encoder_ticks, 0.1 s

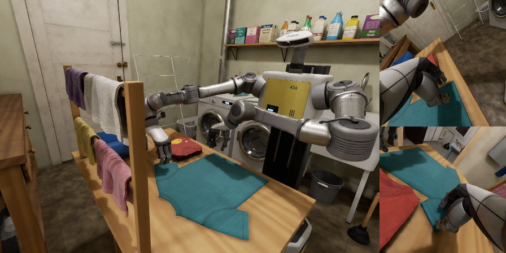R joints 68 42 -52 63 106 -77 -62, 748 -201 845, -1 0 -100, 0 100 0, 33, tips 15 26 134, 25 75 135, 6 76 135, -11 76 131. L joints 73 33 -75 120 66 -55 19, 485 -114 863, -1 0 -100, -9 100 0, 34, tips 14 -26 134, 25 -76 135, 6 -75 135, -11 -76 131. Torso joints 635. Base. Camera 1122 397 1252, -62 -71 -34, -76 65 4
2819,2525,1457,2764,3254,1168,1342,33,15,26,134,25,75,135,6,76,135,-11,76,131,2879,2426,1198,3419,2800,1425,2268,34,14,-26,134,25,-76,135,6,-75,135,-11,-76,131,635,0,0,2048

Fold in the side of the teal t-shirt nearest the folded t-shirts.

2817,2517,1456,2753,3250,1169,1330,33,14,26,134,25,75,135,6,76,135,-11,77,131,2870,2405,1181,3390,2807,1447,2213,34,15,-26,134,25,-75,136,6,-76,135,-11,-76,131,635,0,0,2048
